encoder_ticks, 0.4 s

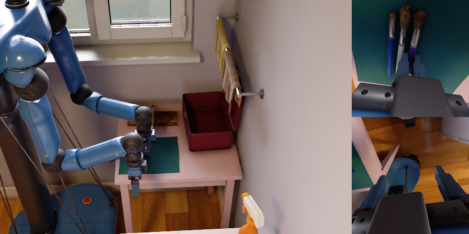R joints 4 -4 119 0 -115 -4, 394 -239 121, 0 0 -100, 0 -100 0, 94. L joints -29 7 90 0 -97 120, 427 19 27, 0 -1 -100, 100 1 0, 10. Torso joints 672. Base. Camera 495 -1392 1468, 4 75 -66, 100 -5 0
2097,2001,3408,2047,738,1998,94,1714,2124,3073,2052,947,3411,10,672,0,0,2048

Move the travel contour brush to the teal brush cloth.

2097,2001,3408,2047,738,1998,94,1714,2124,3074,2052,945,3411,25,672,0,0,2048
